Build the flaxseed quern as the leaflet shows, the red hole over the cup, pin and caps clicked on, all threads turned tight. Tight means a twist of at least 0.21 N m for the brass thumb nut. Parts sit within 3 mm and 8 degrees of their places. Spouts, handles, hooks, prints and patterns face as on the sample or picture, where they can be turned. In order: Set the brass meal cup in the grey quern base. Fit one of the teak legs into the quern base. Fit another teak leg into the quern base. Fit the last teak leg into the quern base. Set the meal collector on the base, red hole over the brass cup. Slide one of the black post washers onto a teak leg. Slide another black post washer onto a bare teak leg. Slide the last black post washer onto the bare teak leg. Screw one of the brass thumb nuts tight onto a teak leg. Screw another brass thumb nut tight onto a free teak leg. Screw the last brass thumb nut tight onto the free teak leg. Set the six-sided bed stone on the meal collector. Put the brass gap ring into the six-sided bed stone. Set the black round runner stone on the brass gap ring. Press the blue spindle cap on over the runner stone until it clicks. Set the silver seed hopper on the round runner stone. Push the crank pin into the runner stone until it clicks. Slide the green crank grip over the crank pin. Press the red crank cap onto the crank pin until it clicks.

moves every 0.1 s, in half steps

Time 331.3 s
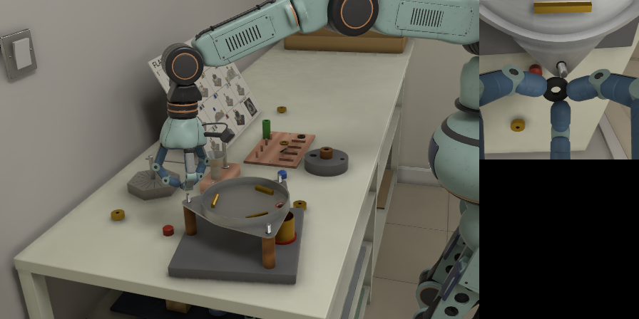C525 R468631502496599489438489423018t500480633i513509632m488508631e551550536

R514512483504498489500
R501512494
R493510501501500498500
R493510501
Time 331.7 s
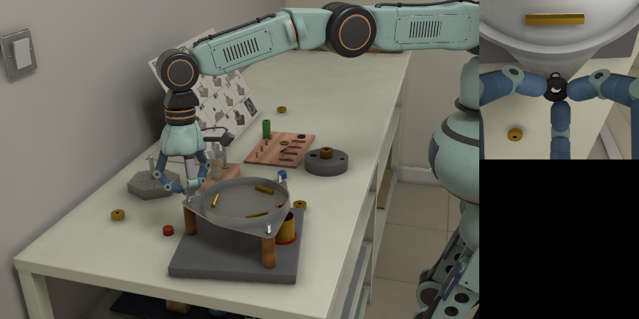C525 R468634501500600491438493422018t500480633i513509632m488508631e550560534

R497518498
R500522500
R500520500
R500514500
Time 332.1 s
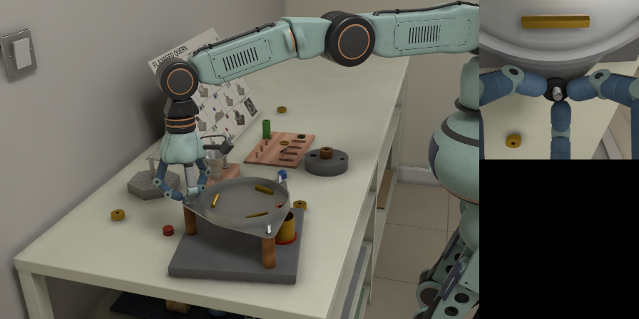C525 R468637500500600491438493422018t500480633i513509632m488509631e550565534

hold
hold
hold
Rt500501499m501499499
Rt500501500i499499500m500499500
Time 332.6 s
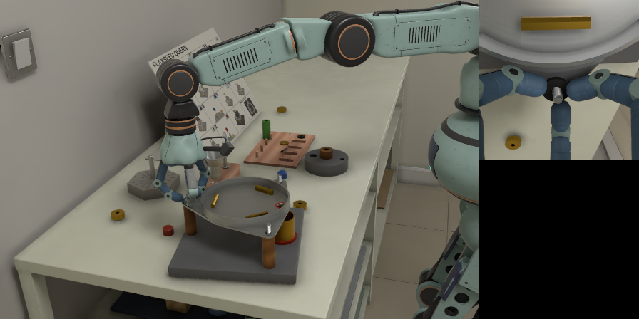C525 R468638500500600491438493422018t500480633i513509632m488509631e550565534

Rt500499500i501501500m499501500
Rt500497500i503502500m497502500
Rt500494500i505503500m495503500
Ri506503501m493503501
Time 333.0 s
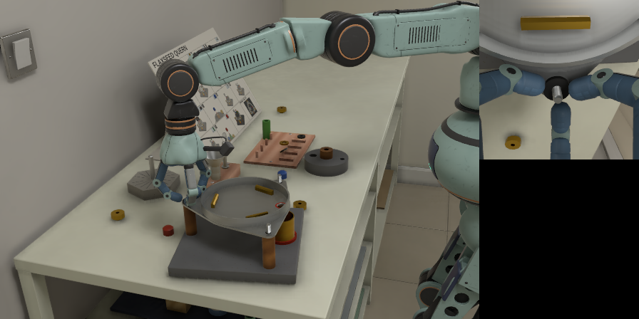C525 R468638500500600491438493422023t500477633i515510632m486510631e550565534

Rt500497500i505502501m494502501
hold
Rt500500499i502500500
Rm499500500
Rt500501500m499500500
Rt500502500
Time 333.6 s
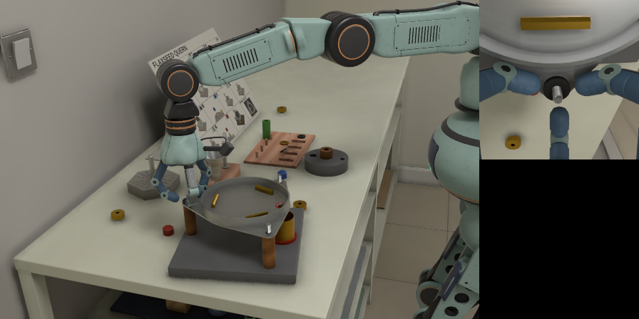C525 R468638500500600491438493422032t500474632i520512633m480512632e550565534

R500496500
R500472500
R503452504t500499500i501501500m499501500
R517456528498498499500
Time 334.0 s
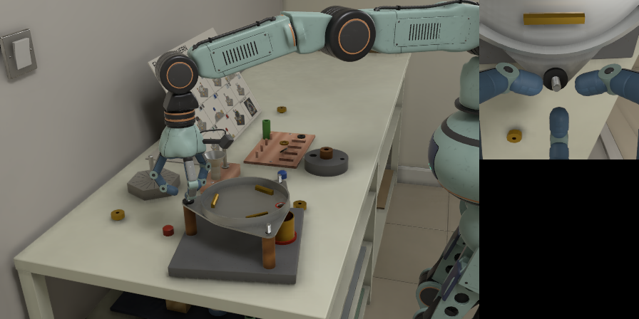C525 R468633501500600491438493422032t500476632i521512633m479512632e550560534

R531472554496494495500
R541480571495492493500
R546488585494488490500
R550496595492486489500
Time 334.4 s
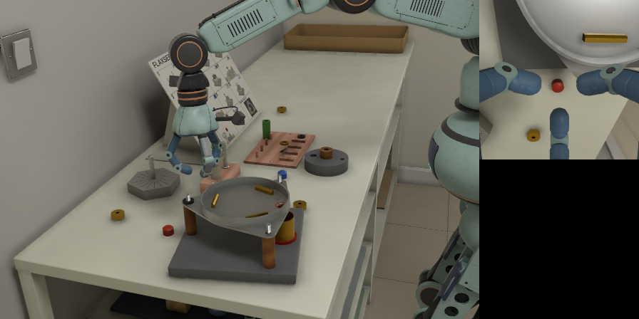C525 R475628512504599488441492419034t500475632i521513633m479513632e553538544

R552502600491484488500
R551506602491484488500
R551508602491484488500
R549512601491486488500
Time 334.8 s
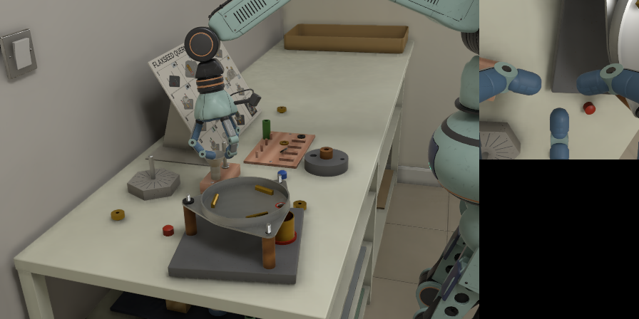C525 R488629537515597481452490413034t500475632i521513633m479513632e556529557

R547514600490486490500
R547518600491486491500
R547518600491486491500
R547522600490486490500
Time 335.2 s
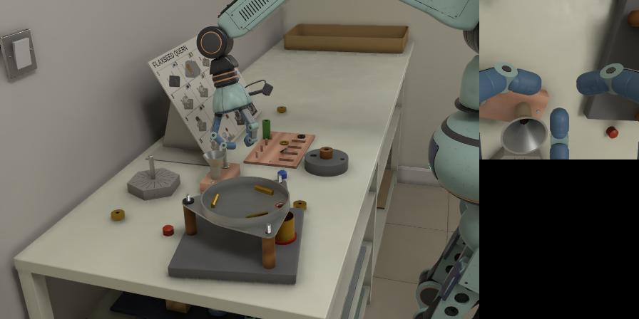C525 R498633558523594476460486409034t500475632i521513633m479513632e557527570

R546524602490488490500
R543524600491488492500
R545528601491488492500
R545532599491488492500
